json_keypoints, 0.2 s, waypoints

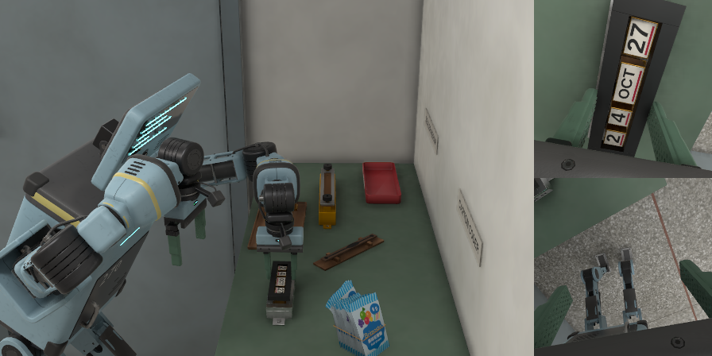R 399 -166 246, 0 0 -100, 0 -100 0, 110. L 531 58 69, 0 0 -100, -97 -24 -1, 51. Base. Camera 999 -1322 960, -31 86 -40, 94 33 -3
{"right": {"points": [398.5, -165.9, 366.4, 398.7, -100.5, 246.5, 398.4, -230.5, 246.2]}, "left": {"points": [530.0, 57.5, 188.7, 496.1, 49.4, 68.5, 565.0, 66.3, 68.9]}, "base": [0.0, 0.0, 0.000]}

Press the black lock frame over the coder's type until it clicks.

{"right": {"points": [398.7, -166.0, 366.4, 398.8, -100.6, 246.6, 398.6, -230.6, 246.2]}, "left": {"points": [529.9, 57.6, 182.7, 500.7, 50.5, 62.5, 560.4, 65.2, 62.9]}}
